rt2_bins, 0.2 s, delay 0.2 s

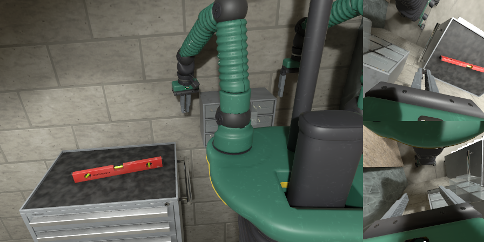R 349 -84 385, 5 2 -100, -13 99 1, 96. L 362 379 315, 22 8 -97, -34 94 0, 12. Camera -645 286 769, 89 10 -45, 8 -99 -6

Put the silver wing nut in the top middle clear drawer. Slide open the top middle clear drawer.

0 129 121 130 128 131 126 33 132 92 137 130 127 120 254
